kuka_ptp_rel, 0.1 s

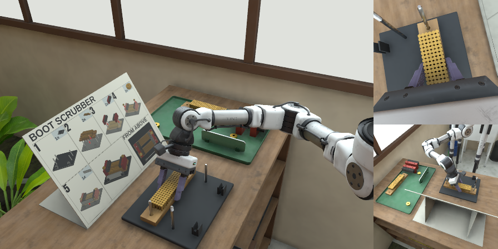R joints 48 77 -81 106 -81 78 -40, 716 152 32, -6 51 -86, 99 11 0, 49. Torso joints 592. Base. Camera 268 679 729, 48 -68 -55, -82 -57 -2

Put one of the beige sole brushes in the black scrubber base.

GRIP(64.4)
